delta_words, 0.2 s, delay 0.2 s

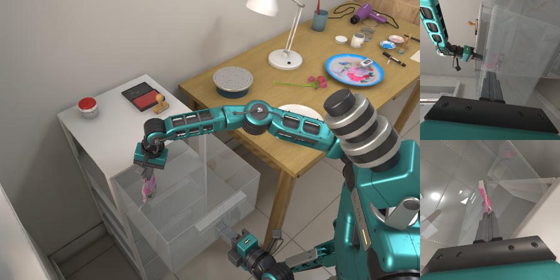R -205 871 683, -24 97 2, -97 -24 7, 2. L 30 851 478, -64 18 75, 12 98 -14, 0. Camera 1702, 0 72 69, 100 0 0

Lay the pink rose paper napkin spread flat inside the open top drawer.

R right 44 down 14 near 3 tipleft 3 close 2 L right 0 open 1
